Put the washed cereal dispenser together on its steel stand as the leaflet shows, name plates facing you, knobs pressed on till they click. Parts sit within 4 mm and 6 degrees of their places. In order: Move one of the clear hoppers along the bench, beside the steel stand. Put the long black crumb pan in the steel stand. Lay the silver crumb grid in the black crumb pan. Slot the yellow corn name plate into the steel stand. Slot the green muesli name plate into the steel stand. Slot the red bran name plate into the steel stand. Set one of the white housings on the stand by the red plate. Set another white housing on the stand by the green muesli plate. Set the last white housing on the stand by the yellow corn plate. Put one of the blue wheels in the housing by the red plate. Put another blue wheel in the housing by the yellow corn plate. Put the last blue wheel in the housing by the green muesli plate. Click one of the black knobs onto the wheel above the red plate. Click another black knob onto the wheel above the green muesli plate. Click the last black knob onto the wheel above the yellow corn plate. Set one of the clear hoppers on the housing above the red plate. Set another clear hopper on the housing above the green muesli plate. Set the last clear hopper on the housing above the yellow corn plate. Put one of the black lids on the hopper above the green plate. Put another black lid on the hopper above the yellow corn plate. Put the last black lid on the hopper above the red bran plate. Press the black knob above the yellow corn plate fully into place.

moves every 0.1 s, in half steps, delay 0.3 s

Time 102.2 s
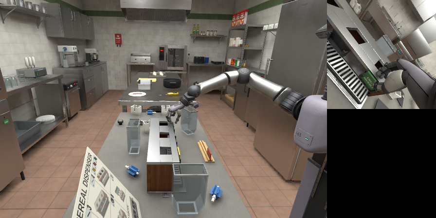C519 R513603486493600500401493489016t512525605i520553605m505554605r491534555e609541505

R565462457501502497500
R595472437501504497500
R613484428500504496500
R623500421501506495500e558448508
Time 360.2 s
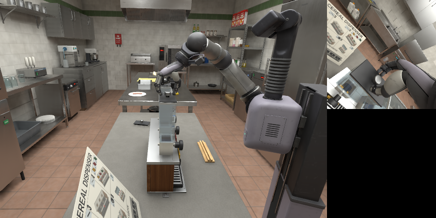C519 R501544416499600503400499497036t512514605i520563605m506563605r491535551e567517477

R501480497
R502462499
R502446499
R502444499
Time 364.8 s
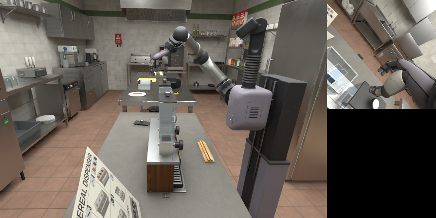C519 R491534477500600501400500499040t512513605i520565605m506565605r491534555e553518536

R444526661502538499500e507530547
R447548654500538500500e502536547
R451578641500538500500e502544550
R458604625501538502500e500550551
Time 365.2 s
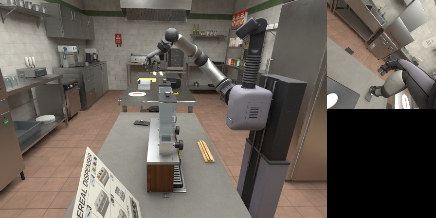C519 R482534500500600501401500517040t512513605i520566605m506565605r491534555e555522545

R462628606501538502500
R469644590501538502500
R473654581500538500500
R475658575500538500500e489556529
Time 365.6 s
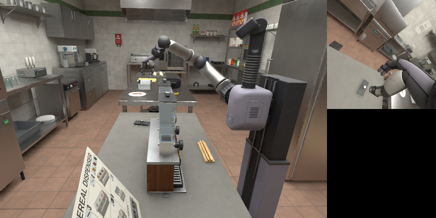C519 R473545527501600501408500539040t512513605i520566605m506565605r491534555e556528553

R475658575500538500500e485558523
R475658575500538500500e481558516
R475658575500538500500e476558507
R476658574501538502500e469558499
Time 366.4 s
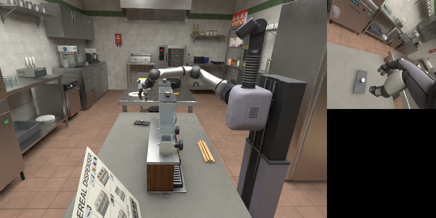C519 R464594553501600500432501573040t512513605i520566605m506565605r491534555e552545561

R490602534501518502500
R496580516
R500552504
R502530499
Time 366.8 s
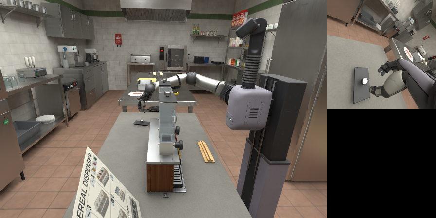C519 R460617564501600500447501585040t512513605i520566605m506565605r491534555e545555558

R502512499
hold
hold
hold
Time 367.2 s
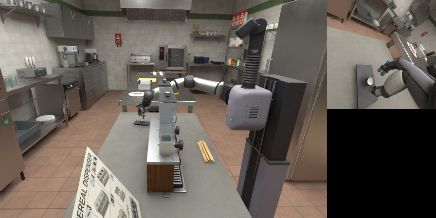C519 R459627566500600500451500587040t512513605i520566605m506565605r491534555e543560556

hold
hold
hold
R502498496
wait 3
R501508497
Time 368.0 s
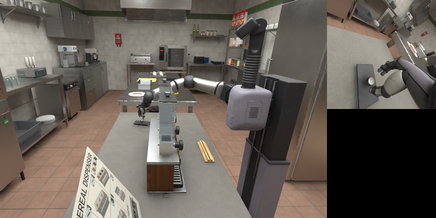C519 R459629566500600500451500587040t512513605i520566605m506565605r491534555e543560555

R499522498
R499532498498500501500
R499534498
R502528499
R502520499500500500500
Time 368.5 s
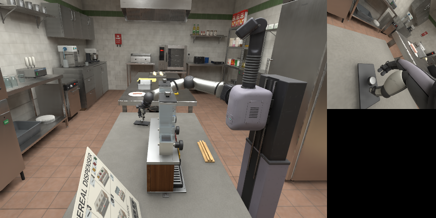C519 R459631566500600500451500587040t512513605i520566605m506565605r491534555e542561555

hold
R502504496
hold
hold
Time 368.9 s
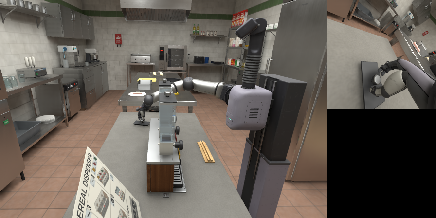C519 R459635566500600499451500587040t512513605i520566605m506565605r491534555e541563554

R502498499
hold
Rt500506500i500495500m500495500
hold
Rt500506500i500495500m500495500
Rt500505500i500495500m500495500
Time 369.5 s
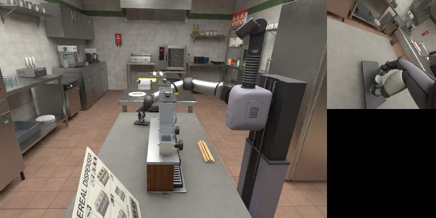C519 R459636566500600500451500587040t512513605i520566605m506565605r491534555e541563554

Rt500505500i500495500m500495500
Rt500505500i500495500m500495500
Rt500505500i500494500m500495500
Rt500505500i500494500m500495500
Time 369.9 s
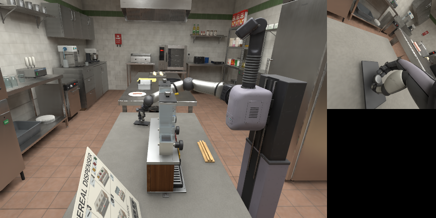C519 R459636566500600500451500587025t512520605i520558605m506558605r491534555e541563554

Rt500502500i499499500m500499500
Rt501507498i499498499m500498499
Rt501512496i499496498m499496498r500500498
Rt501514495i499493497m499494497
Rt501513496i499493498r500500497
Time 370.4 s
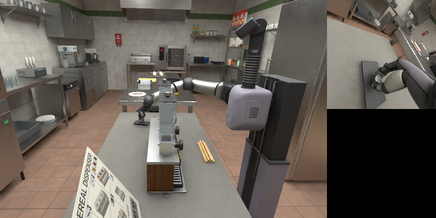C519 R459636566500600500451500587018t512523605i521553606m506554606r491534555e541563554

Ri499492498m500493497
Rm500494498r500500498
Rr500500498
hold
Rt501513496r500501498
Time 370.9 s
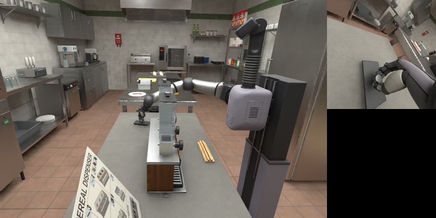C519 R459636566500600500451500587016t512525604i520554605m505553605r491534552e541563554

R501494497
R502474496
R503446494500496500500r500501498e514480515
R507412484500486500500
R511384475500476500500
R516366465500468500500
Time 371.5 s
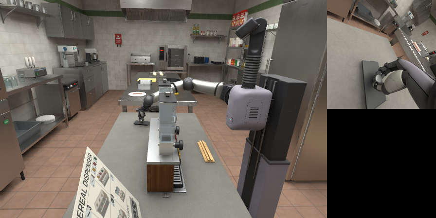C519 R459635566500600500451500587016t512525604i520553605m505554605r491535549e541563554

R517356458500462500500
R519354454500460500500e546448531
R520352451500458500500e543454526
R520352451500458500500e539458519
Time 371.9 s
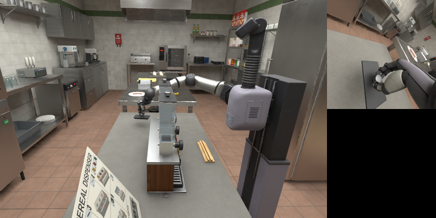C519 R460620563500600499442500582016t512525604i520553605m505554605r491535547e546556559

R520352451500458500500e532458511
R519354449500460500500e525460504
R519352449500460500500
R519354449500460500500
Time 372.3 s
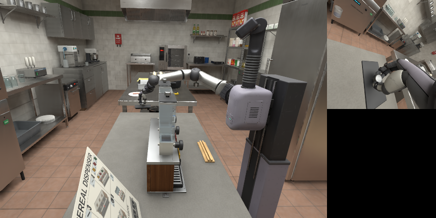C519 R463597556500600500426500567016t512525604i520553605m505554605r491535547e553548563

R520352451500458500500
R520354451500458500500
R519352449500458500500e500456472
R520354447500460500500e495456464
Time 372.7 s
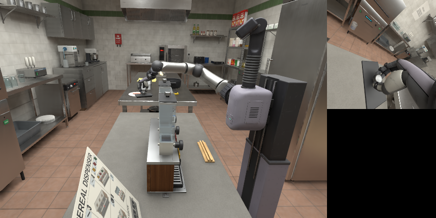C519 R465577549500600500414500552016t512525604i520553605m505554605r491535547e557541563

R522356443500460500500e491456457
R525364432500460500500
R531374419501460502500
R536394400501460502500
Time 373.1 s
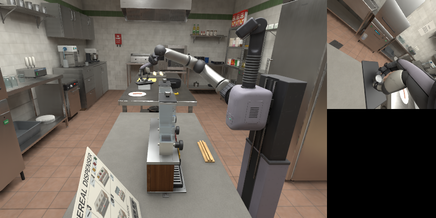C519 R468555542500600499405500531016t512525604i520553605m505554605r491535547e557534559

R543416384500458500500
R548442369500458500500e496472465
R550464361500458500500e495482473
R552482356500460500500e495486475
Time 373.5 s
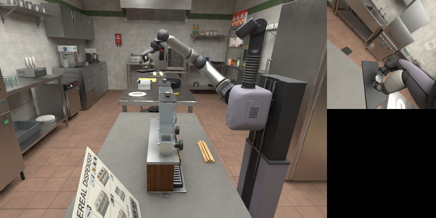C519 R472532529500600500400500507016t512525604i520553605m505554605r491535547e556526551

R554494355500460500500e494488474
R554502355500460500500e491490473
R555508354500458500500
R554512355500458500500
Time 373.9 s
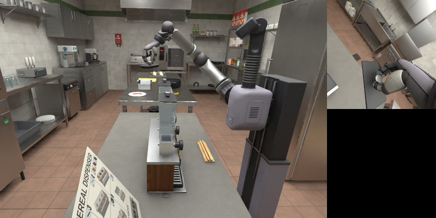C519 R479524509500600500401500484016t512525604i520553605m505554605r491535547e555522546

R554516355499458498500
R554520355499460498500e480494454
R552522356500460500500e475498450
R551526358500460500500e475500445
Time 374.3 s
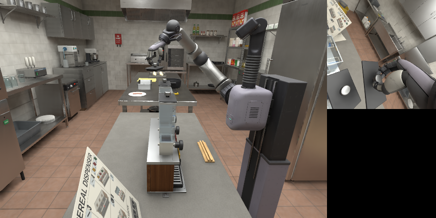C519 R488525486500600500407500463016t512525604i520553605m505554605r491535547e554520541

R548526369500462500500e476500444
R537524401498472501500
R524522439498482501500
R512530472
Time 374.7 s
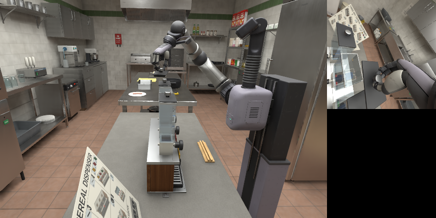C519 R495529464500600500418500443016t512525604i520553605m505554605r491535547e550519533

R506540490
R502540496
R501528497
hold
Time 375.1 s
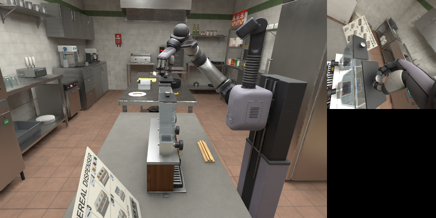C519 R500532451500600500425500434016t512525604i520553605m505554605r491535547e548520528

R502506499
R502502499
hold
hold
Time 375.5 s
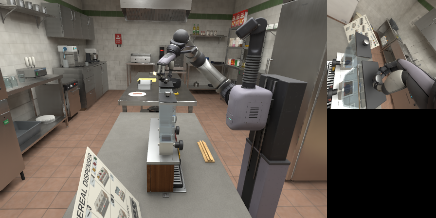C519 R500538451500600500426499433016t512525604i520553605m505554605r491535547e548521530

hold
hold
Rt502513497i498492498r500501499
R502500499
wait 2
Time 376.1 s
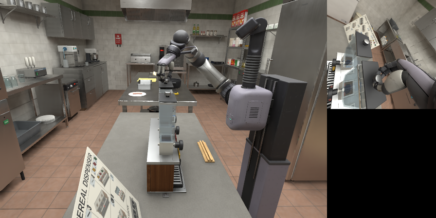C519 R500539451500600500426499433016t512525604i520553605m505554605r491535547e548521530

hold
R502506499506500510500
R504512500509500520500
R503516501510500522500
R503516501
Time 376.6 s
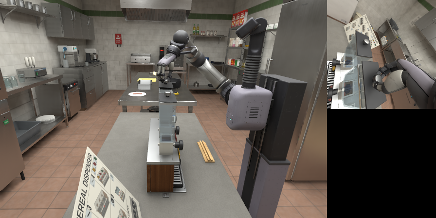C519 R500539451500600500426499433016t512525605i520553606m505553605r491536546e548521531

R505512497
R507508491
R510504489
R512504488e498502497
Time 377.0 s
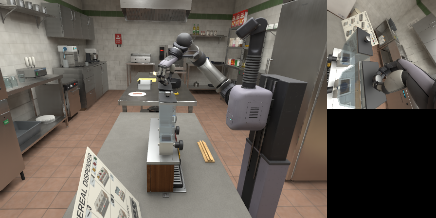C519 R500541451490599504426495433016t512525605i520553606m505553605r491536546e549520532

R508504490498500497500e495506499
R504504495496500493500e492508498
R499504498495502487500e488512500
R496504500493502483500
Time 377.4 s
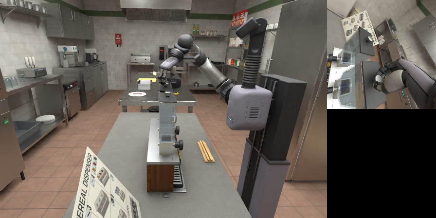C519 R501542451489599504426495433016t512525605i520553606m505553605r491536546e549520532

R492504502494500485500
R493506504495500487500
R495504503
hold
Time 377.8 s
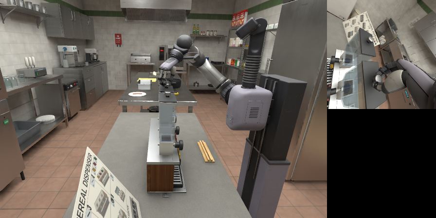C519 R501543450495600502425497434016t512525605i520553606m505553605r491536546e548521532

hold
hold
Rt501507498i499496499m500497499
Rt501500500i500499500m500499500
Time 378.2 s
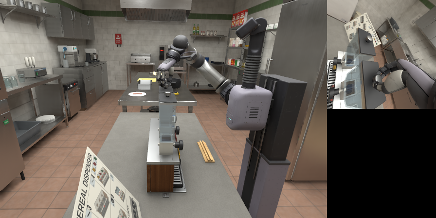C519 R500544451500600500425500433016t512525605i520553606m505553605r491536546e547523532

Rt500498500i500501500m500502500
Rt500498500i500503500m500503500
Rt500497500i500504500m500504500
Rt500493500i500508500m500508500r500499502
Rt500493500i500508500m500507500r500499504
Rr500499504
Rr500499505
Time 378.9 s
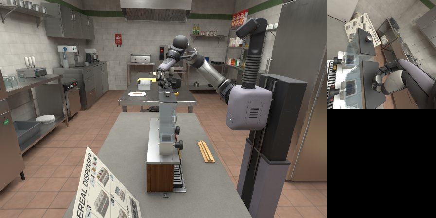C519 R500544451501600499425500434024t512521605i520557606m505557605r491536546e546523532

Rr500499504
Rr500499504
Ri500499500
Rt501500500
